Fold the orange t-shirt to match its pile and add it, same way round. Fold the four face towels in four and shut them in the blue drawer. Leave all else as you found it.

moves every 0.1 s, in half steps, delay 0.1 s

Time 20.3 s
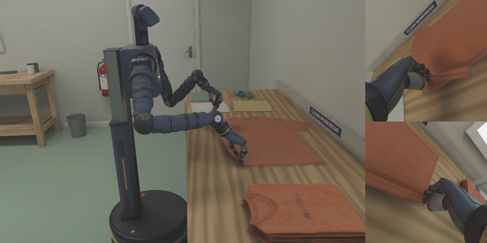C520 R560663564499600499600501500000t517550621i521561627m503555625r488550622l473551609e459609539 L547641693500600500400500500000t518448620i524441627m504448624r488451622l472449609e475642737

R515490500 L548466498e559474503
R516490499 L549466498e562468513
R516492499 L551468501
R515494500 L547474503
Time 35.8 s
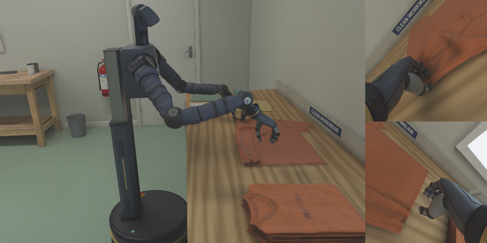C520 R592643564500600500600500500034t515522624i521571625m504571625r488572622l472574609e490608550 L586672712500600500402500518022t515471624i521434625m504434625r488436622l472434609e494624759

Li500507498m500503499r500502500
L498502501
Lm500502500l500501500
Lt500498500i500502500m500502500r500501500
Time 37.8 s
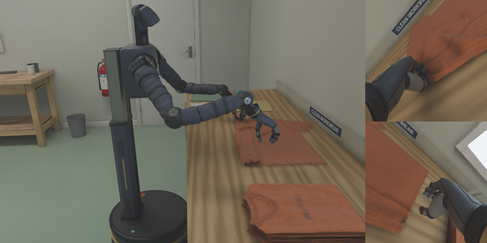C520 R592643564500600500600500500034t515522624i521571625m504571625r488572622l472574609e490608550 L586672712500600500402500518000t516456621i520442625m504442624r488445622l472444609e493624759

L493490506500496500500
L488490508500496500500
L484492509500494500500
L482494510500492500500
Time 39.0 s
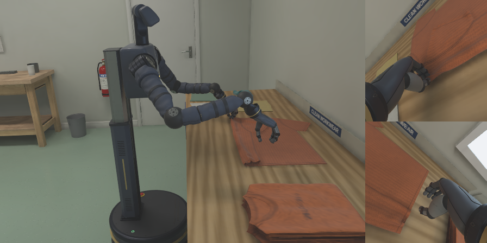C520 R592643564500600500600500500034t515522624i521571625m504571625r488572622l472574609e490608550 L574670718500600500400500505000t516456621i520442625m504442624r488445622l472444609e483626766

L493500504
hold
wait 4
L498502501
Lt500498500i500504499m500501500r500499500l500499500
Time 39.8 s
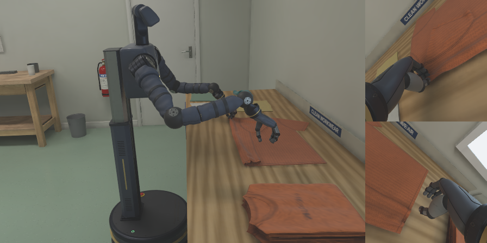C520 R592643564500600500600500500034t515522624i521571625m504571625r488572622l472574609e490608550 L573670719500600500400500504000t516456621i520442625m504442624r488445622l472444609e482626767

L496504501t500507502i501498500m500497501r500494500l500494500
Lt499512503i501495501m500495501r500492500l500493500
L496502501t499513502i500494501m500495501r500493500l500493500
L496502499t499511501i500494500m500494500r500493500l501493500
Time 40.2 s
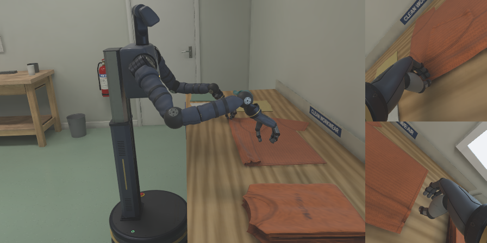C520 R592643564500600500600500500034t515522624i521571625m504571625r488572622l472574609e490608550 L572670719500600500400500504010t515464624i521439625m504439625r488439622l472438609e482626767

Lt500505500i500497500m500497500r500496500l501496500
L498502499t500505500i500495500m500495500r500494500l500494500
Ll500496500
L498490501
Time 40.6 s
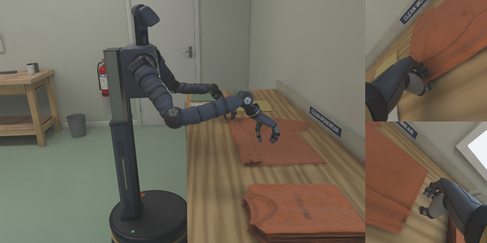C520 R592643564500600500600500500034t515522624i521571625m504571625r488572622l472574609e490608550 L571671719499600500400499504024t515472624i521434625m504434625r488433622l473431609e481626767

L498472501t501500500i500501500m500501500r500501500l500501500
L500452500r500502500
L503440495t500499500
L514434485500498500500e532484497
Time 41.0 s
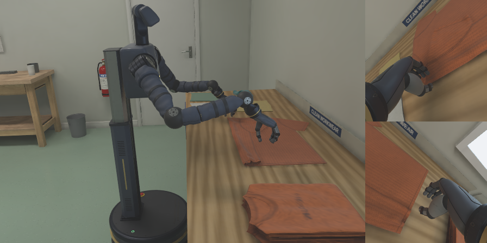C520 R592643564500600500600500500034t515522624i521571625m504571625r488572622l472574609e490608550 L571663719500600500400500504025t515473624i521434625m504433625r488433622l472431609e482625768

L531434472500496500500e549486481
L549440454500496500500
L562448442
L569458439500498500500
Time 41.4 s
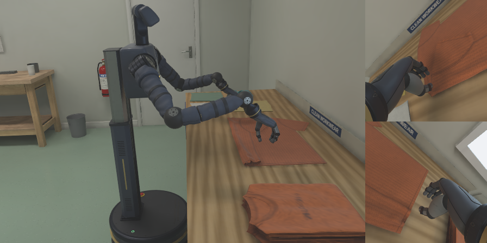C520 R592643564500600500600500500034t515522624i521571625m504571625r488572622l472574609e490609550 L579650711500600500400500502024t515473624i521434625m504434625r488433622l472431609e492622763

L573468445
L573476453500498500500
L576482460
L573488465
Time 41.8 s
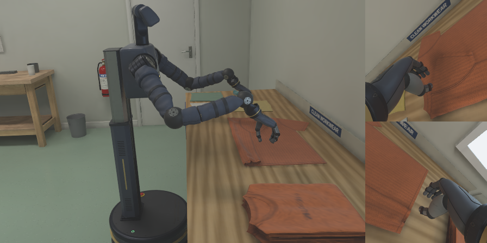C520 R592643564500600500600500500034t515522624i521571625m504571625r488572622l472574609e490608550 L595643700499600500400499500024t515473624i521434625m504434625r488433622l472431609e507618749

L567494472
L551496481
L532498488
L515500495
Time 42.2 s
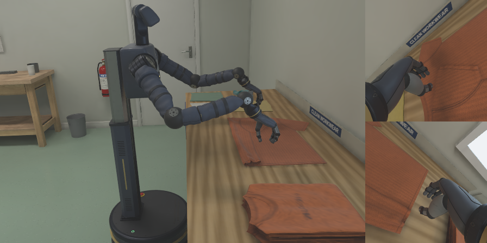C520 R592643564500600500600500500034t515522624i521571625m504571625r488572622l472574609e490608550 L608642694499600500400499500024t515473624i521434625m504434625r488433622l472431609e517611738

hold
hold
hold
B500500499
B502500494
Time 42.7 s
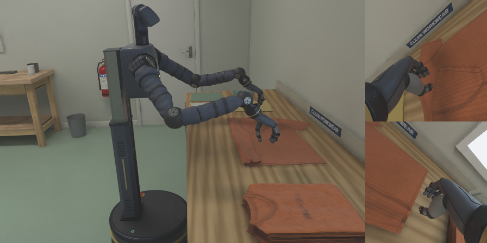C520 R592643564500600500600500500034t515522624i521571625m504571625r488572622l472574609e490608550 L609642694500600500400500500024t515473624i521434625m504434625r488433622l472431609e518610736

B505500484
B509500471
R501502496 L503502495 B513499459
B517499448
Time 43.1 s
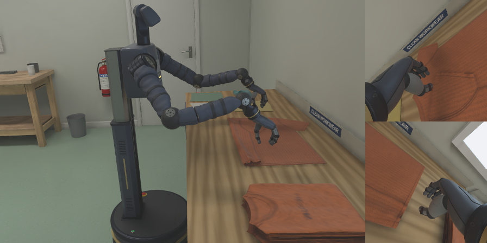C520 R589643556500600500600500494034t515522624i521571625m504571625r488572622l472574609e488608548 L613642685500600500400500506024t515473624i521434625m504434625r488433622l472431609e523610733

R499502496 B519499439
L501500498 B521499432
R498500499 L499498498 B523498425
B525498420
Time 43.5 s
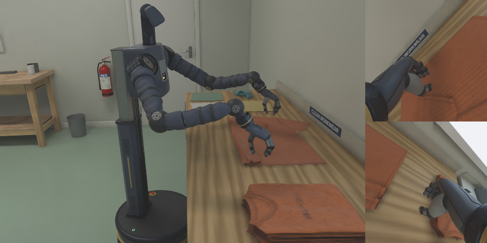C520 R575643529500600500597500477034t515522624i521571625m504571625r488572622l472574609e475608539 L623642651500600500403500524024t515473624i521434625m504434625r488433622l472431609e541610716

B526498418
R499500498 L499500498 B527498418
B526498418
B525498422
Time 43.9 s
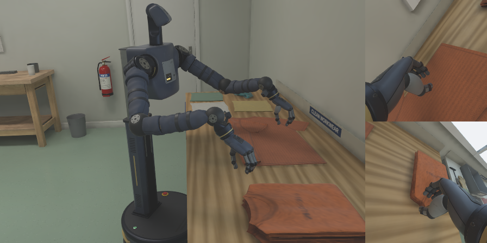C520 R551643498500600500589500454034t515522624i521571625m504571625r488572622l472574609e456608532 L626642605499600500411500546024t515473624i521434625m504434625r488433622l472431609e561610688

B523498427
B521498434
B519498442
R501500502 L501500504 B516498453
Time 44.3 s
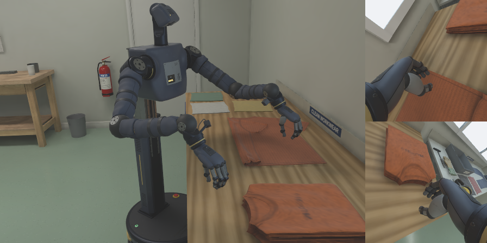C520 R523643476500600500578500437034t515522624i521571625m504571625r488572622l472574609e437608530 L619642566500600500422499563024t515473624i521434625m504434625r488433622l472431609e573610659

B512499464
R503498503 L501498504 B508499476
B504499487
R503498503 L502498506
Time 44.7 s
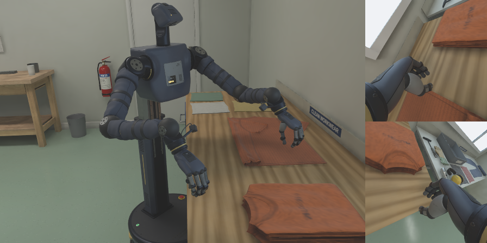C520 R509644468500600500571500429034t515522624i521571625m504571625r488572622l472574609e427608530 L613642548500600500429499571024t515473624i521434625m504434625r488433622l472431609e577610643

R503498503
hold
hold
hold
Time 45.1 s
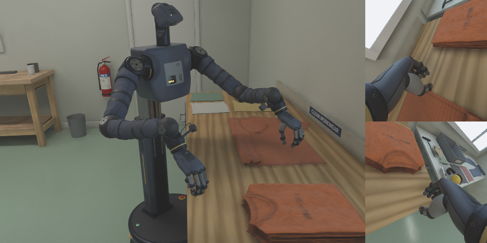C520 R509643468500600500571500429034t515522624i521571625m504571625r488572622l472574609e427609530 L613642548500600500429500571024t515473624i521434625m504434625r488433622l472431609e578610642

hold
hold
B500500501
B502500506
B506500516
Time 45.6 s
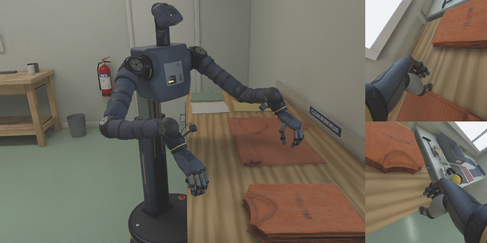C520 R509643468500600500571500429034t515522624i521571625m504571625r488572622l472574609e427609530 L613642548500600500429500571024t515473624i521434625m504434625r488433622l472431609e578610643

B509500529
R506502500 L507502502 B513500541
R507500502 B517501551
B520501560
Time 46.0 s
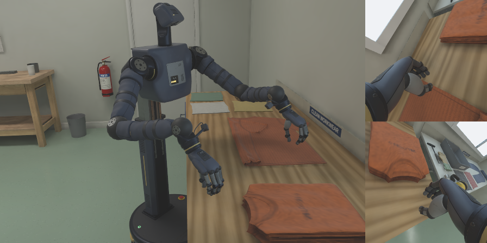C520 R525643469500600500576500435034t515522624i521571625m504571625r488572622l472574609e439609525 L623642557500600500424500565024t515473624i521434625m504434625r488433622l472431609e581610648

R504500501 L502502501 B521501566
R502500501 B523502572
L499500502 B525502578
L501500504 B526502579
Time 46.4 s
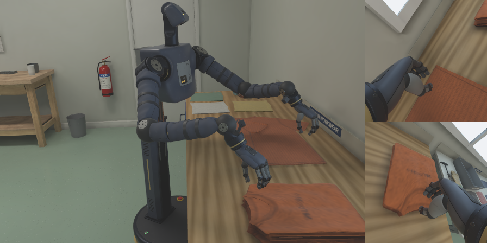C520 R566643478500600500587500451034t515522624i521571625m504571625r488572622l472574609e471609516 L645642583500600500413500549024t515473624i521434625m504434625r488433622l472431609e586610665

B526502579
B526502578
B525502575
B523502570
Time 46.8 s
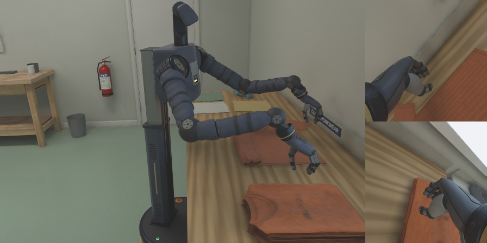C520 R613644499499600500596501472034t515522624i521571625m504571625r488572622l472574609e512609514 L666642620500600500404500528024t515473624i521434625m504434625r488433622l472431609e589610685

B521502562
B518501553
L498498499 B514501543
R495498497 L497498497 B511501533
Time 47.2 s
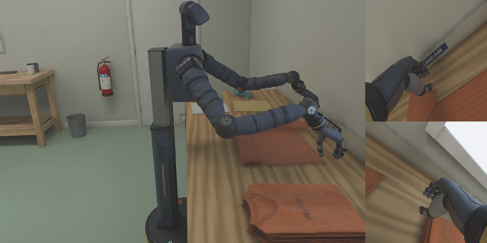C520 R647643524499600500600501491034t515522624i521571625m504571625r488572622l472574609e544609519 L675642653499600500400499509024t515473624i521434625m504434625r488433622l472431609e587610702

R495498497 L496498495 B508501521
B504501509
R497500497 L499498496
hold
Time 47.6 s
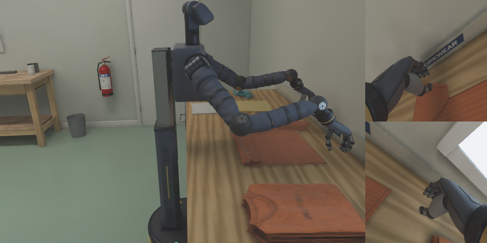C520 R658643535499600500600501498034t515522624i521571625m504571625r488572622l472574609e556609522 L677642665500600500400500502024t515473624i521434625m504434625r488433622l472431609e586610708

hold
R500500500
hold
hold
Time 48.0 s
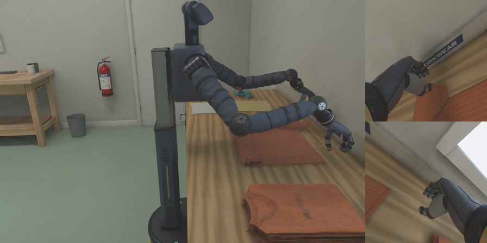C520 R657643534500600500600500498034t515522624i521571625m504571625r488572622l472574609e555609522 L677642664500600500400500502024t515473624i521434625m504434625r488433622l472431609e586610708

hold
R499502511t500503500i500498500m500497500r500497500l500497500 L503502510500498500500 B500500500
R500506527t500505500i500496500m500495500r500495500l500495500 L508508520500494500500
R500512550i500496500 L515518537500488500500
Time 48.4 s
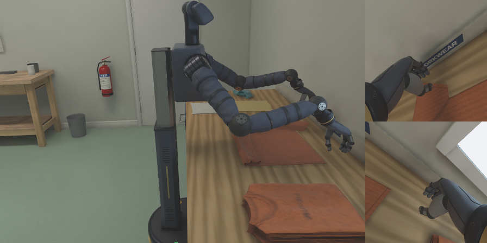C520 R657643535500600500600500498033t515523624i521571625m504571625r488571622l472573609e555609522 L677642665500600500400500501024t515473624i521434625m504434625r488433622l472431609e586610708

R500520563t501505499i500498500m500499499 L519528551500486500500
R499530571500498500500t501512497i500495499m500497499 L522536560500482500500
R499538573t500502500i500499500m500499500 L524542560500480500500
R500544569t500506499i500497499m500497500 L523548556502480499500
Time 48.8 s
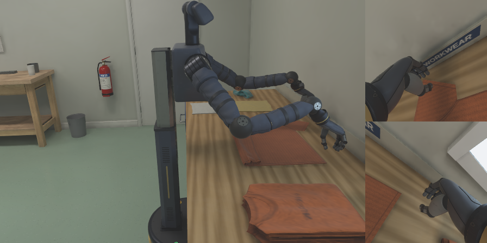C520 R657648548500600500600500499021t515530623i521566625m504567625r488567622l472569609e557613526 L681648675499600500400499491024t515473624i521434625m504434625r488433622l472431609e585610709

R500550561t499494502i500502501m500501501 L522550552501480498500
R499550551 L518550545499480498500
R498548540 L513546538500482500500
R498538528 L509534524502488499500
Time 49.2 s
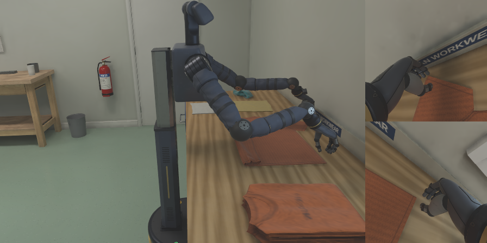C520 R657658561500600500600500499021t515530624i521566625m504566625r488567622l472569609e558619533 L686659687500600500403500476024t515473624i521434625m504434625r488433622l472431609e586610708

R497528518500498500500 L504522513502492499500
L502510508
hold
R500498500 L500500500
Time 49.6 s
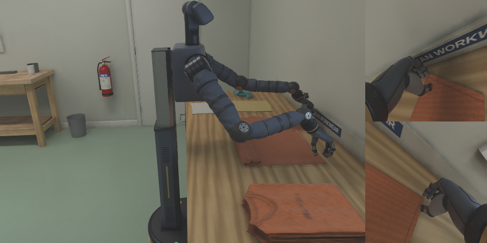C520 R656665565499600500600501500023t514528625i521567626m504566626r488567622l472569609e557622536 L687664690500600500405500469024t515473624i521434625m504434625r488433622l472431609e586610706

R500500500
R500502500 L500502500
R502512499 L499512502
R502524499 L500524506
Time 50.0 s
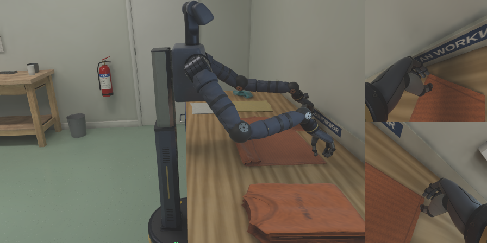C520 R657665565500600500600500500023t514528625i521567626m504566626r488567622l472569609e557622536 L687665691500600501405500469024t515473624i521434625m504434625r488433622l472431609e586610706

R502530501 L500530508
R504530501 L500528508
R502522499 L499522504
R500514500 L498514501
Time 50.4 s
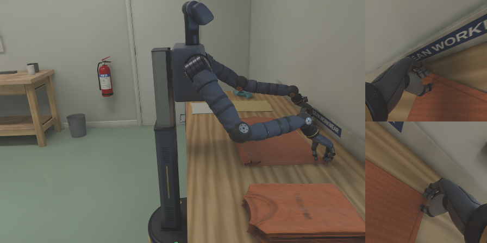C520 R657671565499600500600501500023t514528625i521567626m504566626r488567622l472569609e557623538 L687671692500600501405500469024t515473624i521434625m504434625r488433622l472431609e586610705

R498508501 L500508500
R498506501t501502500i500499500m500499500r500496500l500496500 Lt500498500i500502500m500502500r500502500l500502500
R498504501i500498500m500498500r500498500l500498500 L498504501t501496499m500501500r500506500l500506500
R496504499t501503500i500496500m500496500r500497500l500497500 L496504499t501490498i500505499m500502499
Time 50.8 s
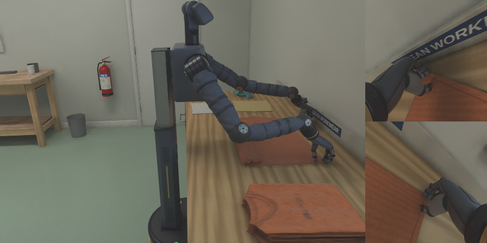C520 R657672565500600500600500500022t515529625i521566626m504566626r488565622l472567609e557623538 L687672692500600500405500469022t515472624i521435625m504435625r488434622l472432609e586610704

R496504499t501507498i500496499m500498499r500495500l500495500 L496504499t501486496i500507498m500503499r500505500l500505500
R496504499t501512497i500494498m500497499l500494500 L496504499m500503499
R496504499t501515496i499493498m500497499r500495500 L496502499i500504499m500503500r500502500
R496502499m500497499 L496502499i500502500m500502500r500502500l500502500
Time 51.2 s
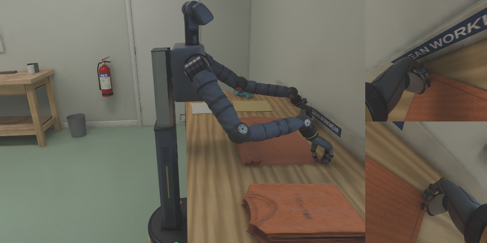C520 R656673565500600500600500500010t516537623i521561624m504562625r488560622l472562609e557624538 L686673692500600501405500469004t516459621i521441623m504438624r488440622l472438609e586611704

R494502500 L496502499i500502500m500502500
Rt501505498i500496499m500498500r500498500l500498500 L495500497t500499500
R496500499 L495502497t500498500i500502500m500502500r500501500l500501500
R496500499m500498500 L496502499r500502500l500501500
